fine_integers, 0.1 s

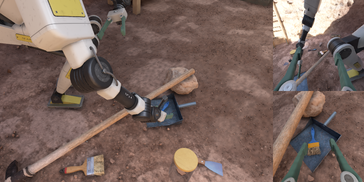R 619 -278 93, 43 58 -69, 80 -60 0, 84. L 343 -75 480, -23 -93 -29, -90 32 -31, 124. Camera 430 -932 922, 4 71 -70, 100 -5 0
61882,-27772,9293,-23196,-11660,-10024,8364,34332,-7494,47961,9746,-17810,11100,12400

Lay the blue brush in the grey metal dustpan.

62335,-29424,10908,-22809,-11500,-10446,12283,34345,-7475,47966,9748,-17815,11100,12400
